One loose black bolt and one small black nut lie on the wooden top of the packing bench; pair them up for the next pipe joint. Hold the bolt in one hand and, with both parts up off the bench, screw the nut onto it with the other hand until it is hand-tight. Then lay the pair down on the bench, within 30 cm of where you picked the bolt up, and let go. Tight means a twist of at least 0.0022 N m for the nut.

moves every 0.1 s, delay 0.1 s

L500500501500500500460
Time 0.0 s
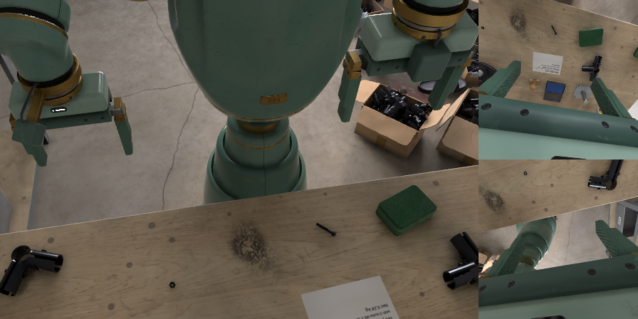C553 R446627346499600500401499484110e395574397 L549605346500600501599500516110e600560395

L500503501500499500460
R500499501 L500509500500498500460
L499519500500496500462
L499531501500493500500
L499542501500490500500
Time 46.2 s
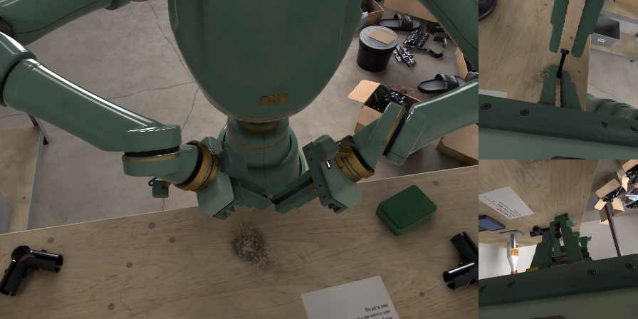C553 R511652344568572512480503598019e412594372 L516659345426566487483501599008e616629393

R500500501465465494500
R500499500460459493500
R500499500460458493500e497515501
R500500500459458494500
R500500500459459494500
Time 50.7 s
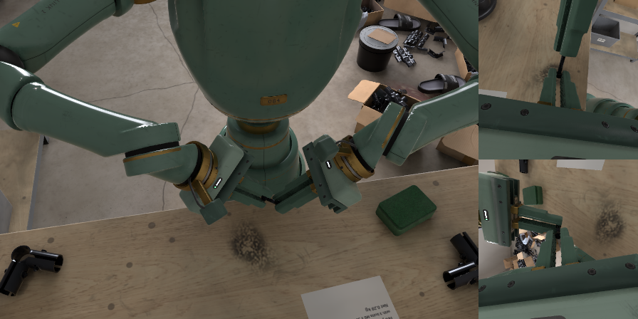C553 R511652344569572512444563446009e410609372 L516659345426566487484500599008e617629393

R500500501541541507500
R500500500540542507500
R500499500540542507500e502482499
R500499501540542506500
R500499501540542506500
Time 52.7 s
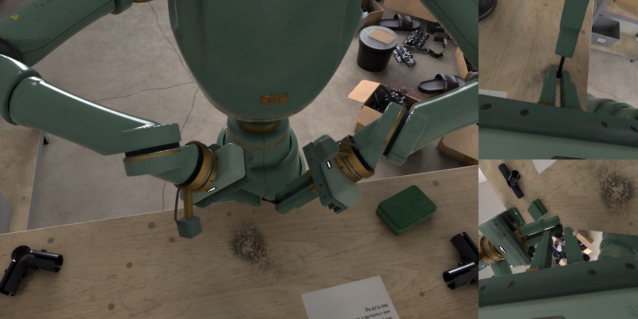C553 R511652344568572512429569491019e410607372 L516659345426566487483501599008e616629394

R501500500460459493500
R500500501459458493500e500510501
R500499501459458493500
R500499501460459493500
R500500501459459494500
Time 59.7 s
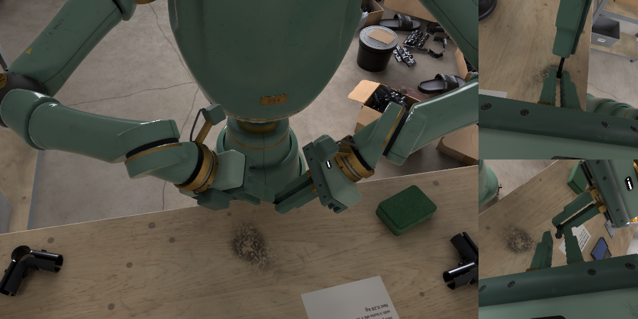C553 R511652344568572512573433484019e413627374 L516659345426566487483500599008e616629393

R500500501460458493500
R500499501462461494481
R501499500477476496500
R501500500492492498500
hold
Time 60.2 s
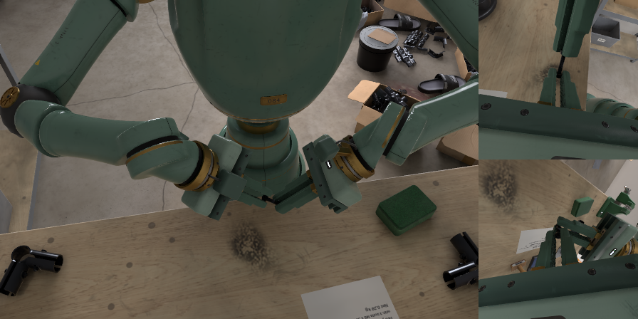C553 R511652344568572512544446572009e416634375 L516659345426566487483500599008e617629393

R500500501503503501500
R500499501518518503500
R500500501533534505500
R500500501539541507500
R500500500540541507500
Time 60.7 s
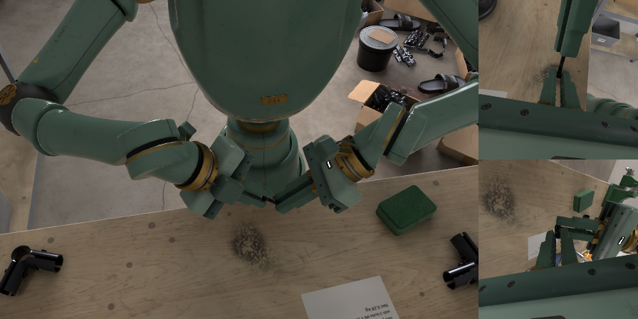C553 R511653344569572512562434542009e415631375 L516659345426566487483500599008e616629393

R501499500540541507500
R500500501540542507500
R500500501541542507500e495484498
R500500501541541507500
R501499500540541507500
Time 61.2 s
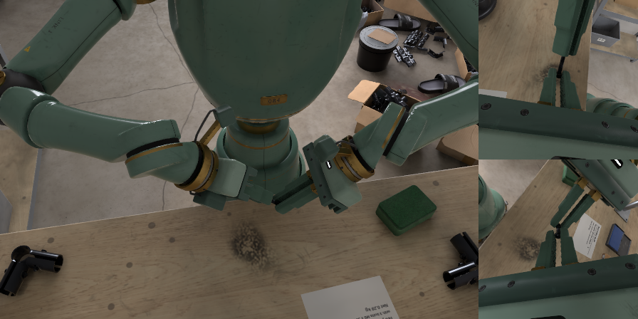C553 R511653344568572512562452438009e412624374 L516659345426566487483500599008e616629393

R501500500540542507500
R500500501540541507500
R500500501540541507500
R500500501540542507500
R501500501540542506500
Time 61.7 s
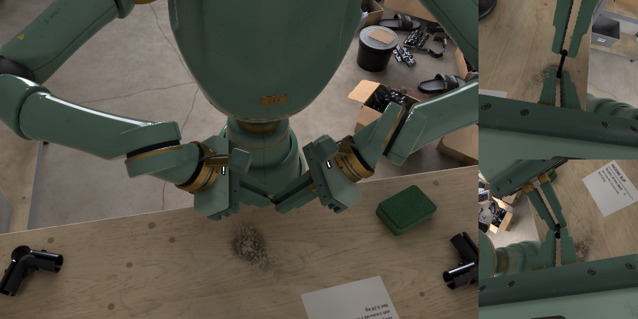C553 R511652344568572512493523403009e411617373 L516659345426566487483500599008e617629393

R501500501541541506500e500484498
R500499501541541507500
R500499501540541507500
R501500501541542507500
R501500501541542507500
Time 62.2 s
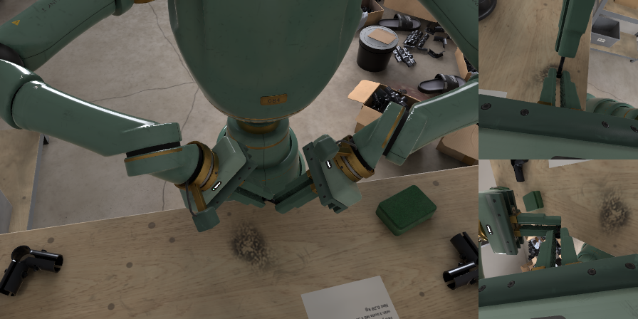C553 R511652344568572512435568465009e410608372 L516659345426566487484500599008e616629393

R501500501540541507500
R501500501540541506500
R500499501540542506500e501481500
R500499501541542507500
R501500501538539507510
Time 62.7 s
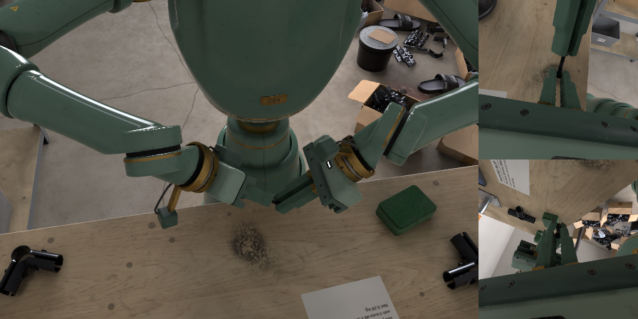C553 R511653344569572512447538576009e411600372 L516659345426566487484500599008e617629393

R501500500523524504500
R500499500507508501500
R500499500501501500500
hold
hold
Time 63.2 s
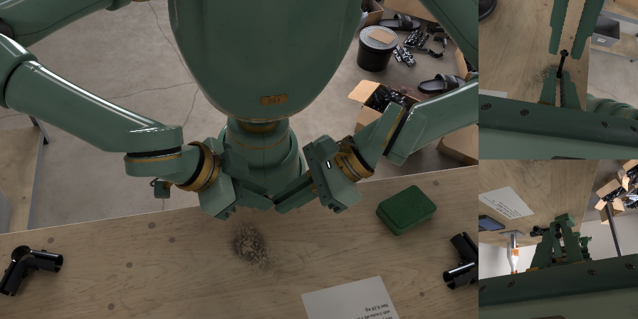C553 R511652344568572512480503598019e412595371 L516659345426566487483501599008e616629393

hold
R499499501482482497500
R499499501465465494500
R500500501460459493500
R500500500460458493500
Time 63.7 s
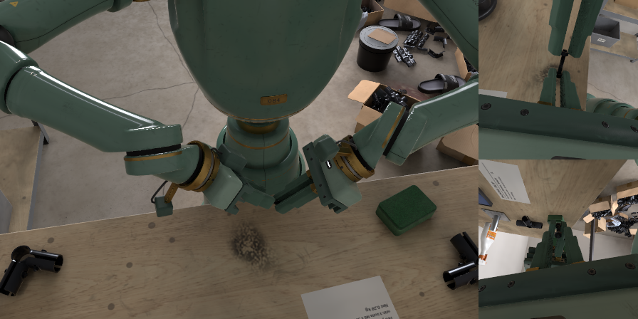C553 R511652344569572512450535579019e411599372 L516659345426566487483500599008e616629393

R500500500460459494500e500514500
R500500501459458493500
R500499501459458493500
R500500501460459493500
R500500501460458493500
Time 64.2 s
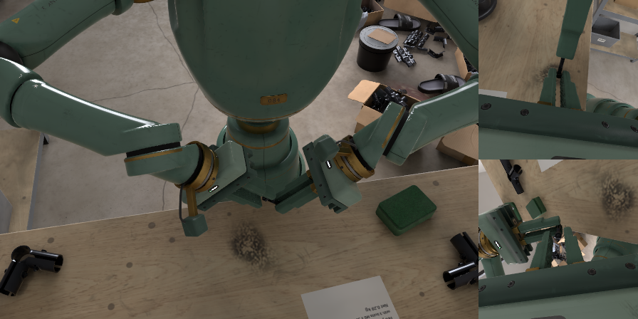C553 R511652344569572512431569481019e410608372 L516659345426566487483500599008e616629394

R500500500459458494500e500511501
R500499500459458494500
R501499501460459493500
R500500501460458493500
R500500501460459493500
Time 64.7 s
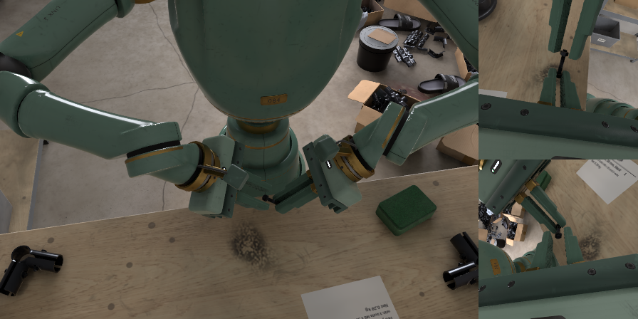C553 R511652344568572512482533407019e411616373 L516659345426566487483500599008e616629393

R500500500459458493500
R500500500459458493500
R500500501460459493500e502510501
R500499501459459493500
R500499500459459493500
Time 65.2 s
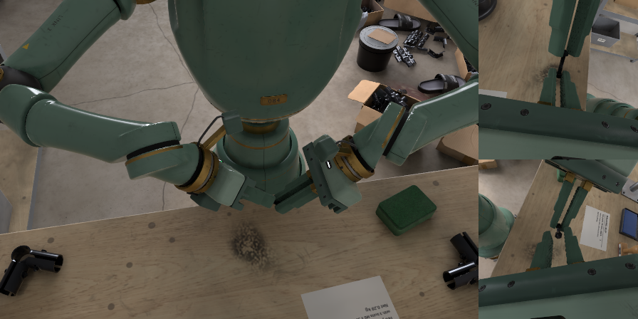C553 R511653344568572513560454435019e412623374 L516659345426566487483500599008e616629393

R500500500459458493500
R500500501460458493500
R500500501459458493500
R500500500459459493500
R500499500462462494481
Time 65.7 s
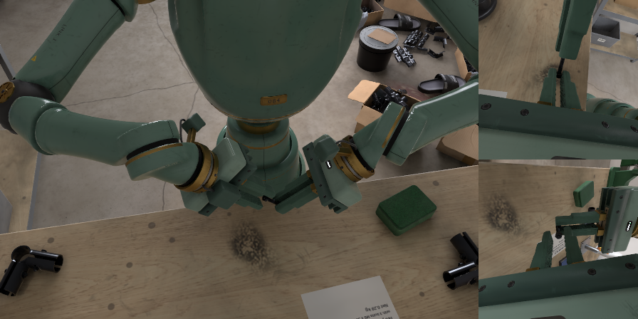C553 R511653344568572513567431529019e414631375 L516659345426566487483500599008e617629393

R501499501476476496500
hold
R500500501499499500500
R500500501503503501500
R500500501518518503500
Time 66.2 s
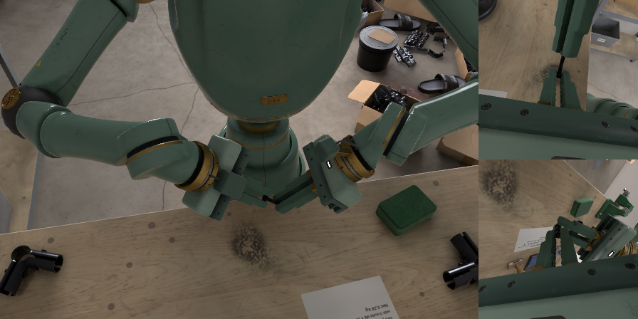C553 R511653344568572512543447573009e416634375 L516659345426566487484500599008e617629393

R501500501533533505500
R501500501539540507500
R500499501540541507500
R500499501541542507500
R500500501541542507500e495484498
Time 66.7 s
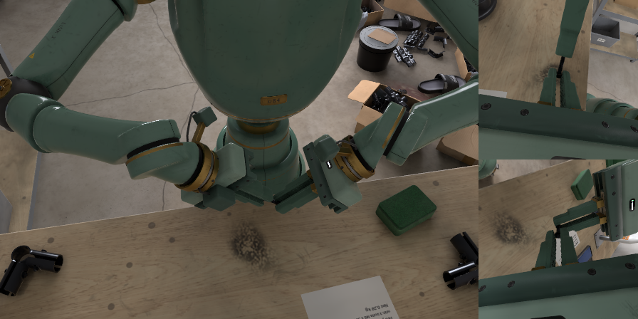C553 R511653344568572512573432489009e414629374 L516659345426566487484500599008e617629393

R501500501540541507500
R501500501540541507500
R501500501540541507500
R500500501541542507500
R500499501541542507500
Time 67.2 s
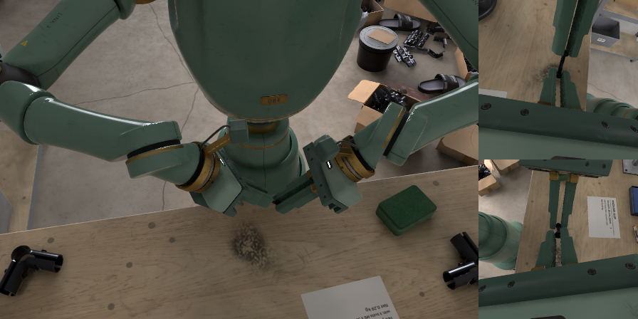C553 R511653344568572512540477411009e412621373 L516659345426566487483500599008e617629394

R501499501540542507500
R501500501540542506500e499484498
R501500501540541506500
R500500500541541507500
R500500500541542507500
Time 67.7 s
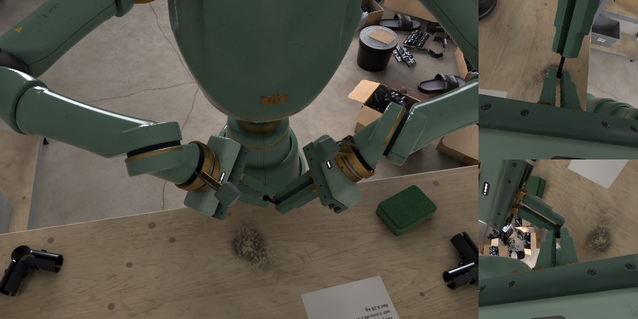C553 R511653344568572512456554429009e410613373 L516659345426566487483500599008e617629394

R501500501541542507500
R501499501540541506500
R501499501540542506500
R500500501540542507500e501483499
R500500501541541507500
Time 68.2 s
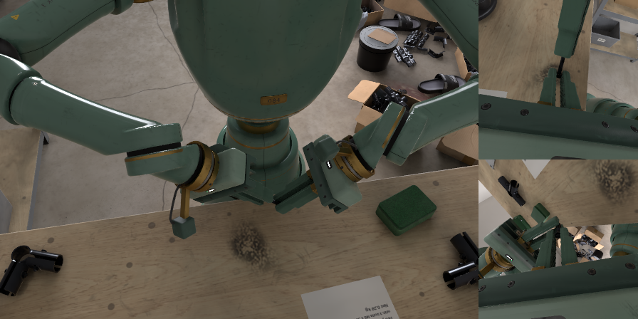C553 R511653344569572512429563531009e410606372 L516659345426566487483500599008e617629394

R501500500541542506500
R501500500540542507500
R500500501537538507510e505481498
R500500501523524504500
hold
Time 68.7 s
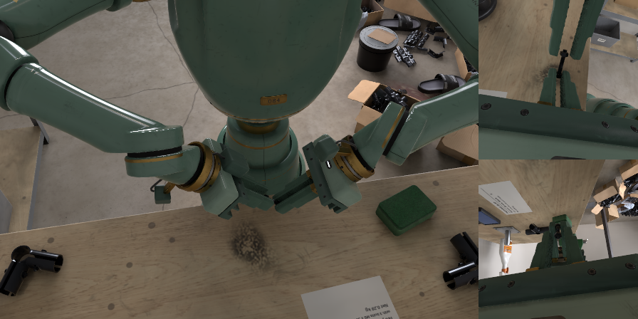C553 R511653344568572512472510596019e412596371 L516659345426566487483501599008e617629393

R500498500501501500500
hold
hold
hold
R500500501483483497500
R500500501467467494500
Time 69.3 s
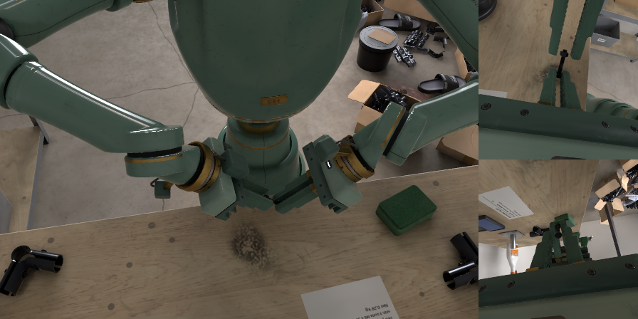C553 R511653344568572512479503598019e412595371 L516659345426566487483500599008e617629393

R500500500462461494500
R500499500462461494500
R500499500462461493500
R500500501462460493500e499513501
R500500501462461494500
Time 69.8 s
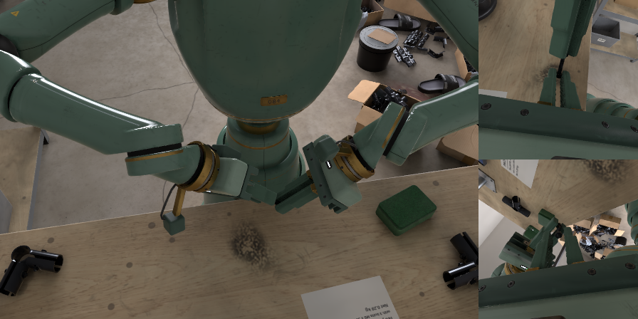C553 R512652344569572512431560541019e411605372 L516659345426566487483500599008e617629393

R500500501461461494500
R500500501462461494500
R500499500462460494500
R500500500462460493500
R500500501461460493500
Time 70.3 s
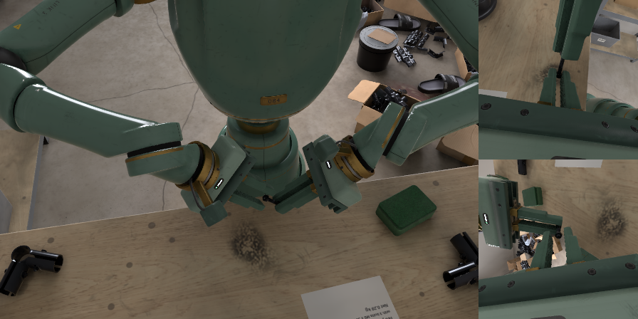C553 R511653344568572512446561441019e411612372 L516659345426566487483500599008e616629393

R500499501462461494500
R500499501462461494500e502509501
R500500500462461493500
R500500500462461493500
R500500501462461494500
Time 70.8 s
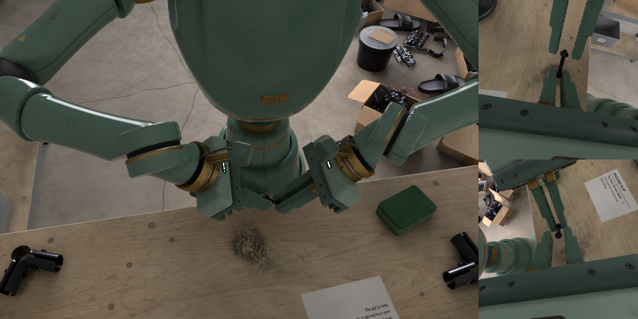C553 R511653344569572513517501402019e411619373 L516659345426566487483501599008e616629394

R500500501461461494500
R501500500461461493500
R500500500462461493500
R500499501462461494500e503509501
R500499501462461494500
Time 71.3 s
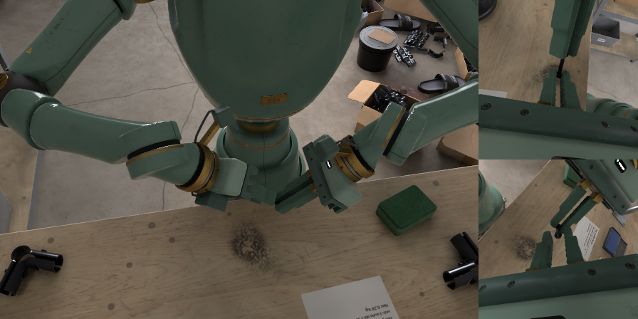C553 R511653344569572513570440462019e413627374 L516659345426566487483500599008e616629394

R500500501462461493500
R500500500462461493500
R500500500461460494500
R500500501464463494481
R500500501478477496500
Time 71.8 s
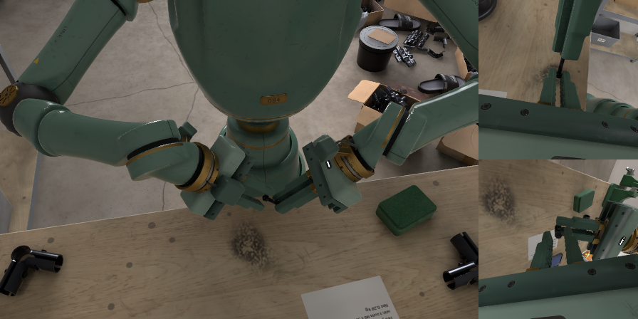C553 R511653344568572512552440561019e416633375 L516659345426566487483500599008e616629394

R500499501493493499500
hold
R501499500503503500500
R501500500516517502500
R500500501530532505500
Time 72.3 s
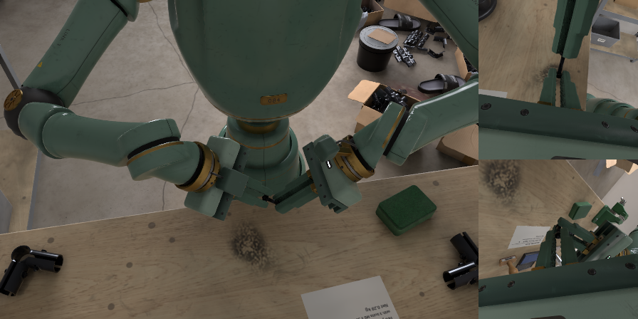C553 R511653344568572512537451579009e417635375 L516659345426566487483501599008e617629394

R500499501537538506500
R500499501538539506500
R500499500538539507500
R500500500538539507500
R500500500538539506500
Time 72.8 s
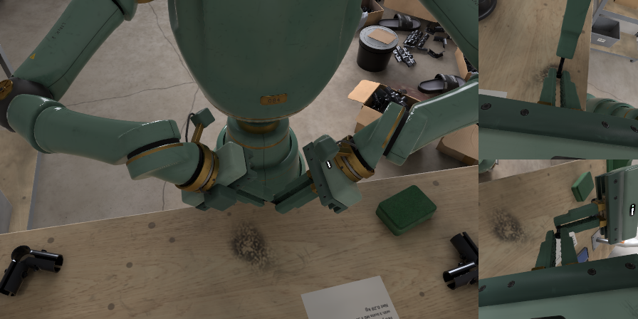C553 R511653344569572512572431506009e414629374 L516659345426566487484500599008e616629394

R500499501538539506500
R500499501538539507500e496484497
R501499501538539507500
R501500500538539507500
R500499500538540506500
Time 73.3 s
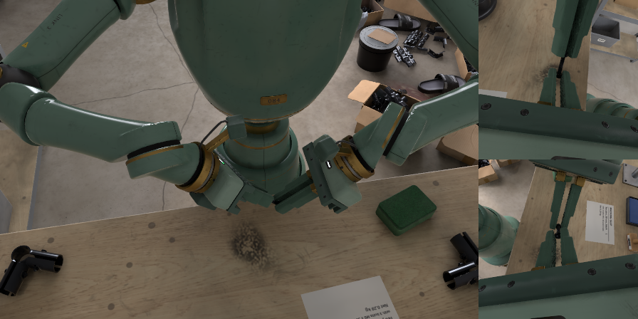C553 R511653344568572512541476412009e412621373 L516659345426566487483500599008e617629393

R500500501538540506500
R500500501539539507500
R500500501539539507500
R501500500538539506500
R500499501538539506500e499484499
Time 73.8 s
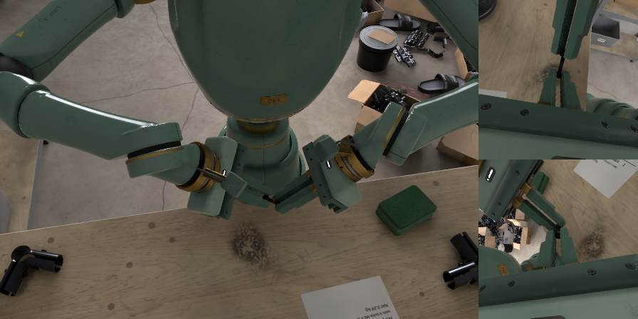C553 R511653344568572512467545417009e411615373 L516659345426566487483500599008e617629393

R500499501538539507500
R500500501538539507500
R501500501538539506500
R500500501538539506500
R500499501538539506500
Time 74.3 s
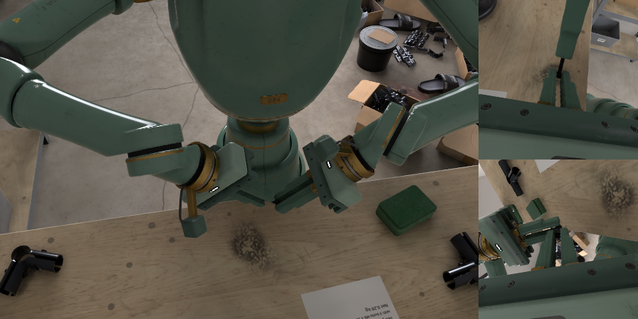C553 R512653344568572512427568506009e411607372 L516659345426566487483500599008e616629394

R501499501538539506500
R501499501539540506500e502481499
R501500501538539506500
R500500501535536506510
R500499501522523504500
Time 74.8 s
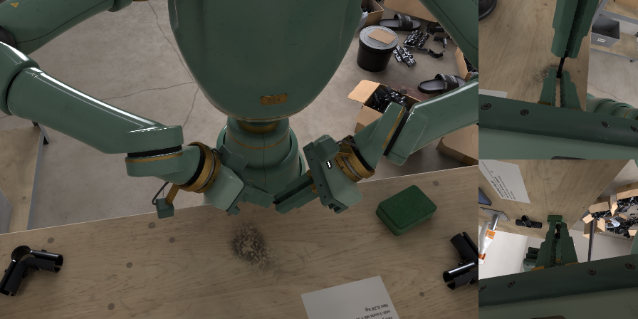C553 R512653344569572512461523589009e412598371 L516659345426566487483500599008e617629394

hold
R500500500501501500500
hold
hold
hold
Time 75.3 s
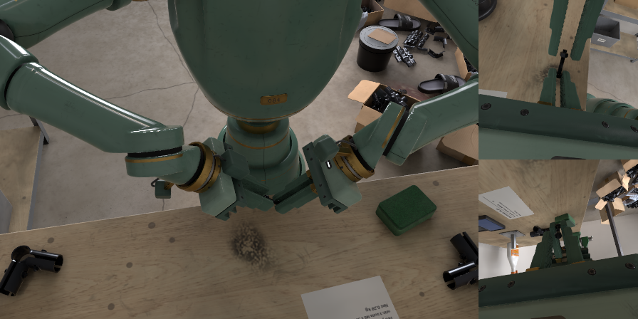C553 R512653344569572512480503598019e412596371 L516659345426566487483501599008e616629394

R500499501483482497500
R500499501465464494500
R500500500460459493500
R500500500459458494500
R500499500459459494500e500513500
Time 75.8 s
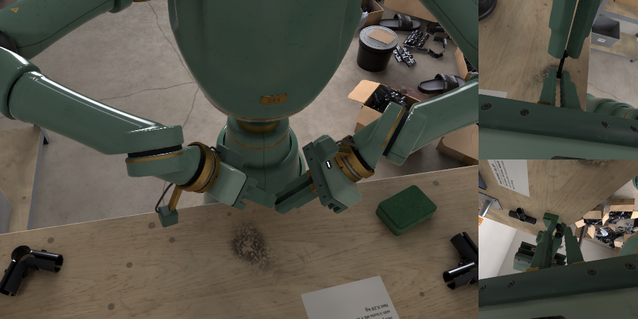C553 R512653344569572512439547563019e411602372 L516659345426566487483500599008e616629394

R500499501460459493500
R500500501460458493500
R500500501460458493500
R500500501459458493500
R500500500460459493500
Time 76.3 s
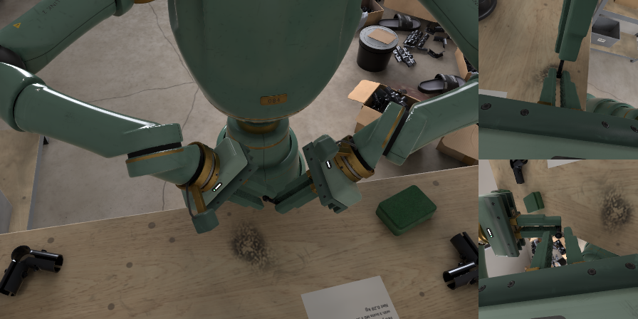C553 R512653344569572512434569470019e411610372 L516659345426566487483500599008e616629393

R500499500460458494500e500509501
R500500501459459494500
R500500501459459493500
R500500501460458493500
R500499500460458493500
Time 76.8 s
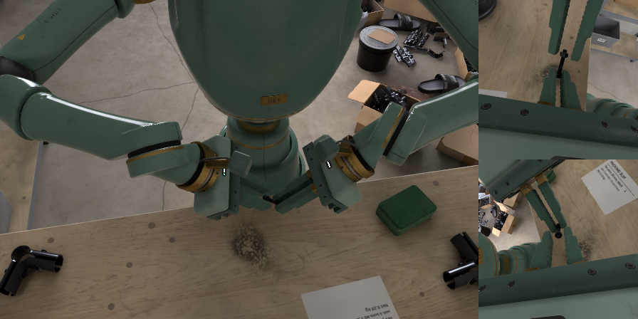C553 R512653344569572512497519402019e411618373 L516659345426566487483500599008e616629393

R500500500459458493500
R500500501459459493500
R500500501459459493500
R500500500459459494500
R500499500459458494500e504510501
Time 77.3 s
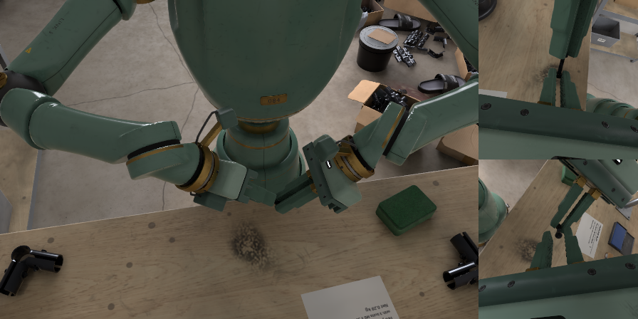C553 R511653344569572512568443453019e413626374 L516659345426566487483500599008e616629393

R501499501460458493500
R501500501460458493500
R500500500459458493500
R500499500462462493481
R500500501477476496500
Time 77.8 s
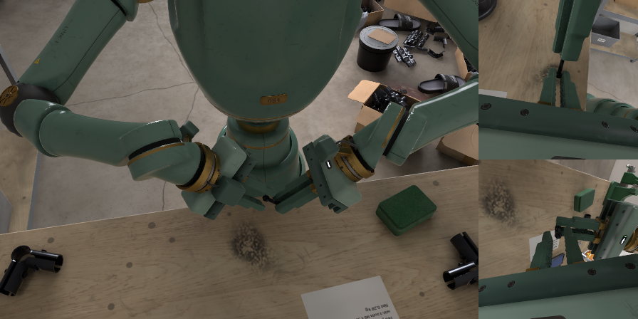C553 R512653344568572512554439558017e416632375 L516659345426566487483500599008e616629393

R500500501492492499500
hold
R500500501503503500500
R500500501517517503500
R500500501533533506500
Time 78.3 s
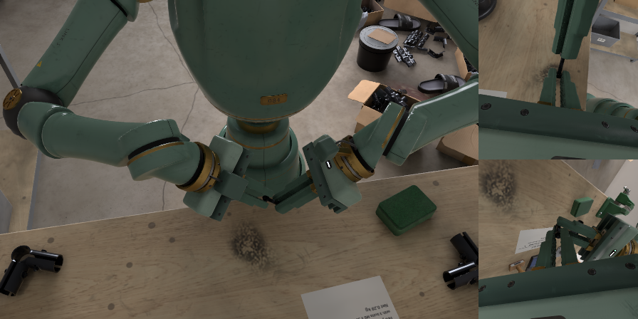C553 R512653344568572512547443567009e416635375 L516659345426566487484500599008e616629393

R500499501540541507500
R500500501540541507500
R500500501540541507500
R500500501540542507500
R500499501540542507500
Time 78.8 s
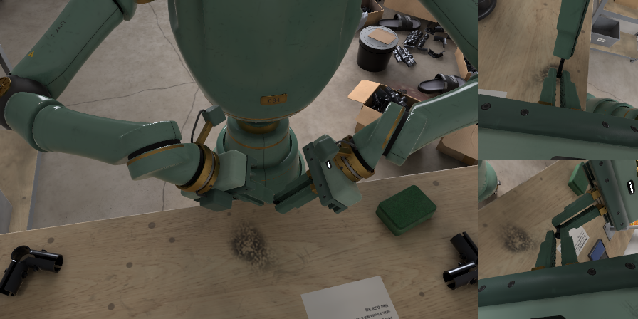C553 R512653344568572512571438467009e414628374 L516659345426566487484500599008e616629394

R500499501541541507500e496483497
R501499501541541507500
R501500501541542507500
R500499501540541506500
R500499501540541506500
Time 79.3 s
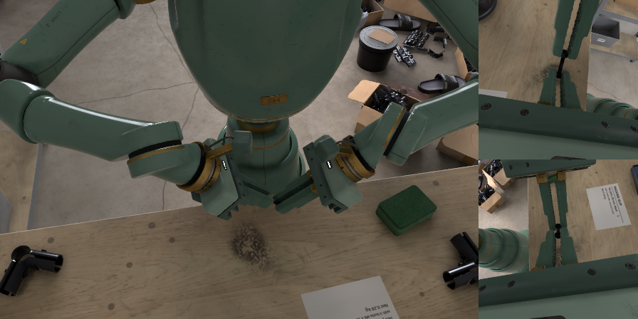C553 R512653344568572512524493403009e412620373 L516659345426566487483500599008e617629394

R500500501541541507500
R501500501541542507500
R501500500541542507500
R500499501540541506500e500484498
R500500501540541506500
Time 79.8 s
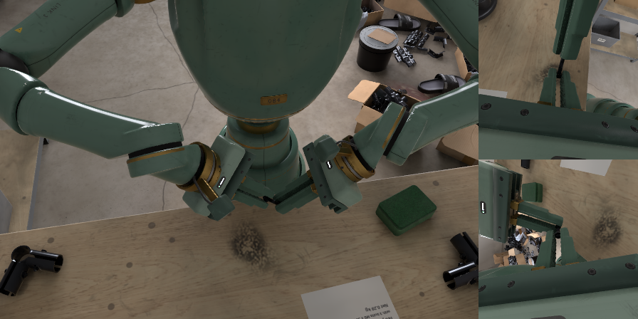C553 R512653344568572512449559437009e411613372 L516659345426566487483500599008e617629394

R500499501540541507500
R501499500541542507500
R501500500540542506500
R500500501540541506500
R500500501541542507500e502481499
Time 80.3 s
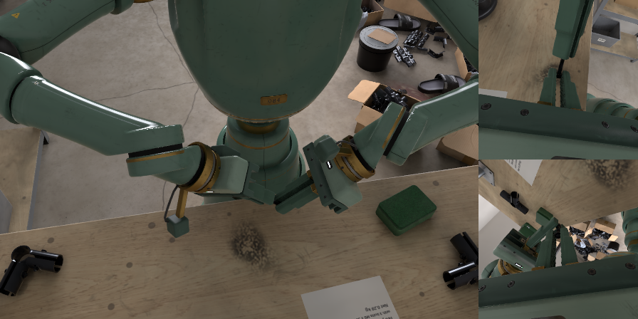C553 R512653344568572512431559541009e411605372 L516659345426566487483500599008e617629393

R500500500540542507500
R501500500537539506510
R500500501523524504500
R500499501508508502500
hold
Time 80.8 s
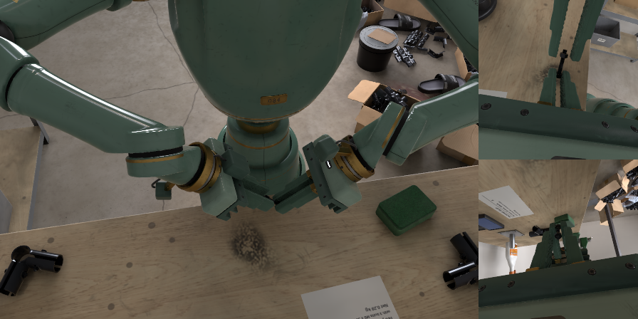C553 R512653344568572512479503598019e412597371 L516659345426566487483501599008e616629393

hold
R500500500
hold
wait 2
R500499501483483497500
R500499501466465494500
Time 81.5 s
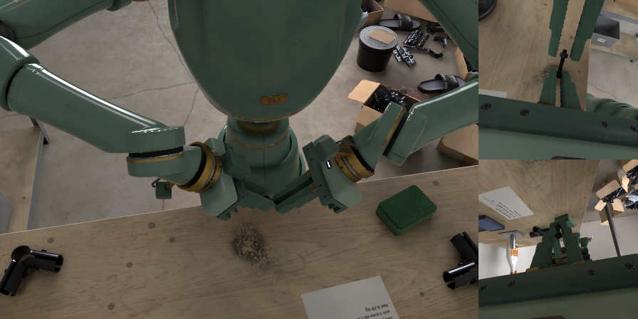C553 R512653344568572512476507597019e412596371 L516659345426566487483500599008e616629393

R500500501460458493500
R500500500460458493500e498515501
R500500500460459493500
R500500501459458493500
R500500501460458493500
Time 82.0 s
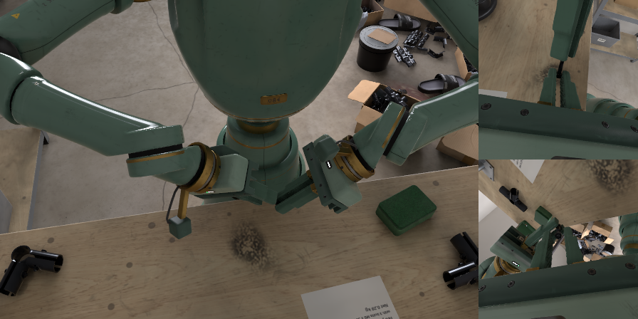C553 R512653344569572512428565525019e411605372 L516659345426566487483500599008e616629394

R500499500460459494500
R500499500459459493500
R500500501459458493500
R500500501459458493500e501511501
R500499501460458493500
